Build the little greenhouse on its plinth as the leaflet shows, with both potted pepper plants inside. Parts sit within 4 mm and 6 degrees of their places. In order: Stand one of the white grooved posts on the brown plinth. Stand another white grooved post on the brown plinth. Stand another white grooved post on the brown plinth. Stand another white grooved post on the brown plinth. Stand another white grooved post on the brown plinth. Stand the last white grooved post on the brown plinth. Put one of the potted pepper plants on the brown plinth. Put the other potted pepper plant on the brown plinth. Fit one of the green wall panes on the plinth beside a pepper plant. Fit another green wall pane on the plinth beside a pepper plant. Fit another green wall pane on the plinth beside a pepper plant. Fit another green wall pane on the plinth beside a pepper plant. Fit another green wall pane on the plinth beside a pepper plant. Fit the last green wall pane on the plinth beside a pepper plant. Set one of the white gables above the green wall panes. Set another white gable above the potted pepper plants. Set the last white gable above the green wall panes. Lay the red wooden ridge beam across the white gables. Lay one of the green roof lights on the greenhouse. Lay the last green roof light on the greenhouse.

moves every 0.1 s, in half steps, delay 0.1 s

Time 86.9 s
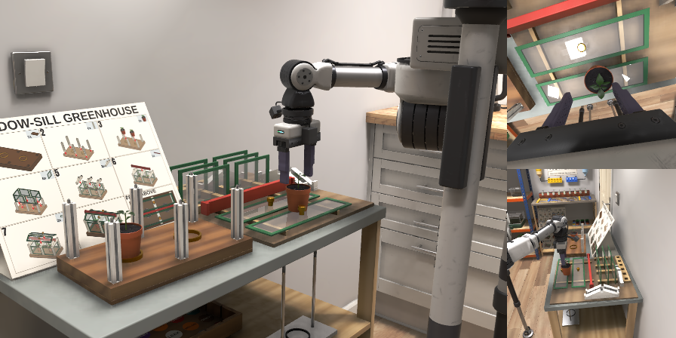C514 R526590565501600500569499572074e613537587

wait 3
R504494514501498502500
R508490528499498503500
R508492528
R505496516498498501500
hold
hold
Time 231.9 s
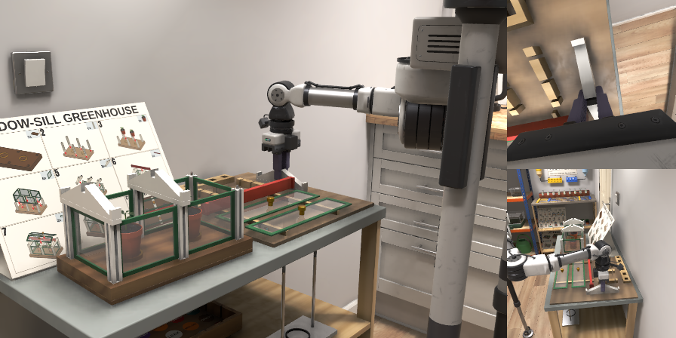C514 R520607633500600500568500573018e600550591

R496438490
R486422471
R480422446
R471424424e499462498
R464436409498502501500e493468500
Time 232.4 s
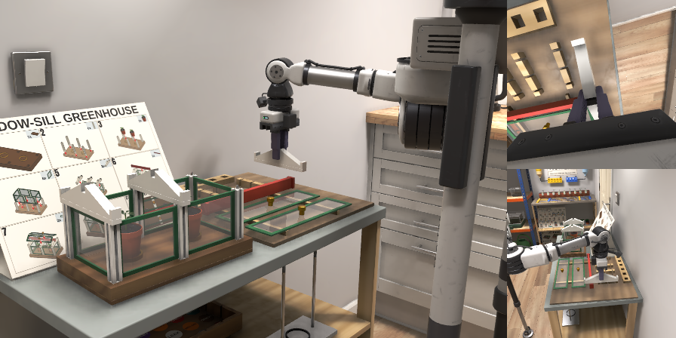C514 R518591628500600501568499573018e600542591

R459450398e488472500
R459462393e482478502
R458470392e478478502
R457474390
R456478388
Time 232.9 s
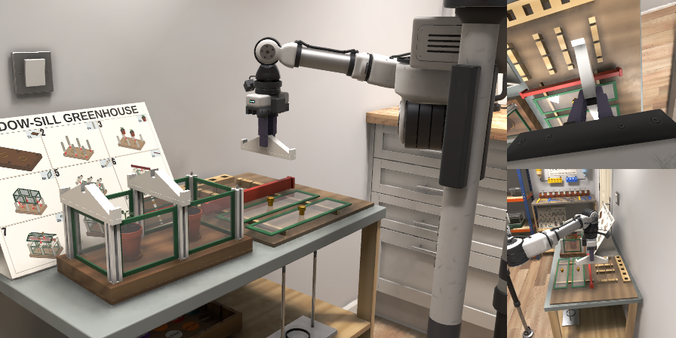C514 R508578600500600500568500573018e595533592

R456482388500502500500
R456484388e450480503
R457486387e442478501
R457486387498500501500e438478499
R456486388e430480497
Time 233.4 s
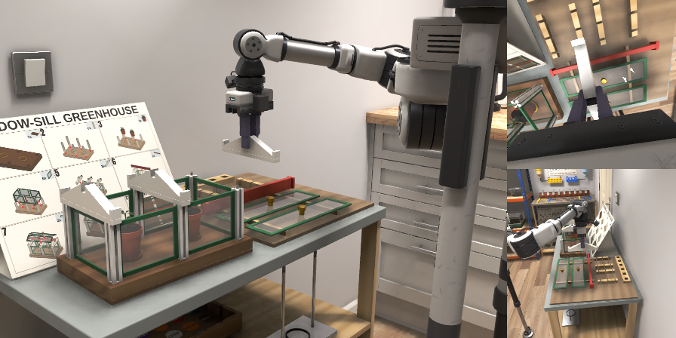C514 R498574575500600501569499572018e585530592

R456488388e423482494
R457488387498502501500e417478488
R457492387e414478483
R458494392e415480481
R463502407e423486480
